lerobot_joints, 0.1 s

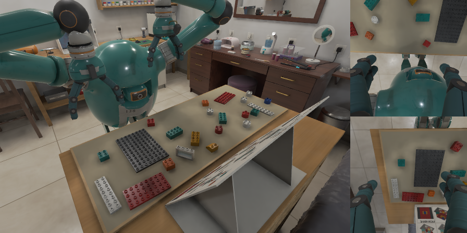R joints 153 90 -89 121 -54 99 153, 372 -230 1063, 0 0 -100, -4 100 0, 124, tips 0 -71 146, 12 70 147, -12 70 147. L joints 149 61 -63 115 -44 103 6, 301 74 1128, 0 0 -100, -2 -100 0, 123, tips 0 71 146, 12 -69 147, -12 -69 147. Torso joints 372. Base. Camera 886 -332 1334, -66 50 -56, 62 79 -2
{"right_j1.pos": 152.6, "right_j2.pos": 89.6, "right_j3.pos": -89.5, "right_j4.pos": 121.3, "right_j5.pos": -53.8, "right_j6.pos": 99.4, "right_j7.pos": 152.8, "right_grip.pos": 98, "right_thumb_x.pos": 0.0, "right_thumb_y.pos": -71.1, "right_thumb_z.pos": 146.0, "right_index_x.pos": 11.5, "right_index_y.pos": 69.6, "right_index_z.pos": 147.2, "right_middle_x.pos": -11.5, "right_middle_y.pos": 69.6, "right_middle_z.pos": 147.2, "left_j1.pos": 149.2, "left_j2.pos": 60.7, "left_j3.pos": -63.5, "left_j4.pos": 114.8, "left_j5.pos": -44.2, "left_j6.pos": 103.4, "left_j7.pos": 6.2, "left_grip.pos": 98, "left_thumb_x.pos": 0.0, "left_thumb_y.pos": 70.8, "left_thumb_z.pos": 145.9, "left_index_x.pos": 11.5, "left_index_y.pos": -69.4, "left_index_z.pos": 147.0, "left_middle_x.pos": -11.5, "left_middle_y.pos": -69.4, "left_middle_z.pos": 147.0, "t1.pos": 372.5, "forward.pos": 0.0, "left.pos": 0.0, "turn_left.pos": 0.0}

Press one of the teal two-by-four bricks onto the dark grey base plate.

{"right_j1.pos": 151.4, "right_j2.pos": 85.4, "right_j3.pos": -88.1, "right_j4.pos": 120.2, "right_j5.pos": -53.6, "right_j6.pos": 98.0, "right_j7.pos": 147.5, "right_grip.pos": 82, "right_thumb_x.pos": 0.0, "right_thumb_y.pos": -61.1, "right_thumb_z.pos": 145.0, "right_index_x.pos": 11.5, "right_index_y.pos": 58.6, "right_index_z.pos": 146.2, "right_middle_x.pos": -11.5, "right_middle_y.pos": 58.6, "right_middle_z.pos": 146.2, "left_j1.pos": 146.1, "left_j2.pos": 62.8, "left_j3.pos": -62.1, "left_j4.pos": 113.5, "left_j5.pos": -46.2, "left_j6.pos": 106.1, "left_j7.pos": -2.0, "left_grip.pos": 82, "left_thumb_x.pos": 0.0, "left_thumb_y.pos": 60.8, "left_thumb_z.pos": 145.9, "left_index_x.pos": 11.5, "left_index_y.pos": -58.4, "left_index_z.pos": 147.0, "left_middle_x.pos": -11.5, "left_middle_y.pos": -58.4, "left_middle_z.pos": 147.0, "t1.pos": 372.4, "forward.pos": 0.0, "left.pos": 0.1, "turn_left.pos": 0.0}
